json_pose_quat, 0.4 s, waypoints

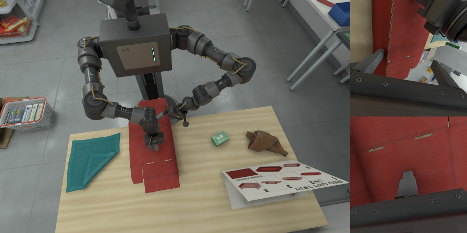R 575 11 17, 32 0 -95, 0 -100 0, 0. L 439 86 107, 0 -70 -71, 0 -71 70, 110. Base. Camera 874 98 995, -45 5 -89, 15 99 -2
{"right": {"position": [0.575, 0.011, 0.017], "rotation": [0.001, -0.987, 0.001, -0.162], "gripper": 0.000}, "left": {"position": [0.439, 0.086, 0.107], "rotation": [0.379, 0.925, -0.001, 0.001], "gripper": 0.110}, "base": [0.000, 0.000, 0.000]}

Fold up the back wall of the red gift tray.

{"right": {"position": [0.573, 0.012, 0.007], "rotation": [0.002, -0.987, 0.000, -0.158]}, "left": {"position": [0.440, 0.098, 0.108], "rotation": [0.382, 0.924, 0.000, 0.000]}}
